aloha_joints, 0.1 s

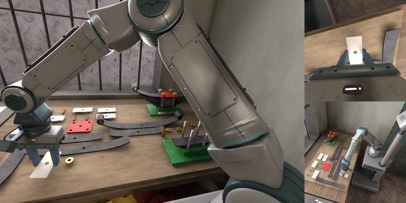R joints -33 41 35 98 -29 50 -92, 349 451 67, 0 1 -100, 14 99 1, 44. Torso joints 495. Base. Camera -32 256 462, 86 -27 -44, -25 -96 11
[-0.570, 0.724, 0.608, 1.704, -0.515, 0.872, -1.601, 0.40, 0.495, 0.000, 0.000, 0.000]

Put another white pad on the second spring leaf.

[-0.474, 0.600, 0.606, 1.858, -0.455, 0.820, -1.533, 0.36, 0.495, 0.000, 0.000, -0.001]
